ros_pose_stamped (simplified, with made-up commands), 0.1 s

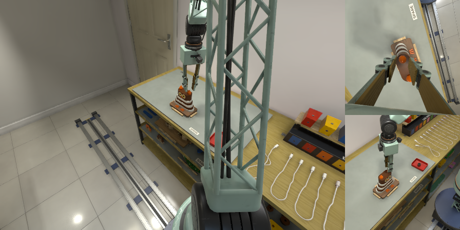R 560 -477 210, 0 0 -100, 48 88 0, 37. Camera 41 153 727, 53 -50 -68, -68 -73 0
pose: {position: {x: 0.5598, y: -0.4766, z: 0.2095}, orientation: {x: 0.247, y: 0.969, z: -0.002, w: 0.000}}
gripper: {position: 0.0372}

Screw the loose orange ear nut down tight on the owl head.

pose: {position: {x: 0.5596, y: -0.4901, z: 0.2475}, orientation: {x: 0.247, y: 0.969, z: -0.001, w: -0.001}}
